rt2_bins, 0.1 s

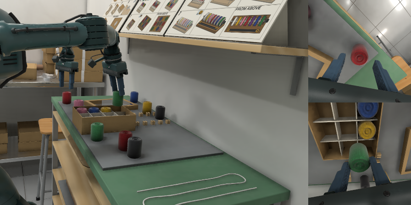R 486 158 144, 23 9 -97, -37 93 0, 41. L 291 483 100, -1 0 -100, -64 77 1, 58. Base. Camera 274 -961 369, 30 93 -22, 95 -29 9

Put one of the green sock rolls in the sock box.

0 129 133 126 128 128 131 182 128 128 128 128 128 128 122 128 128 128
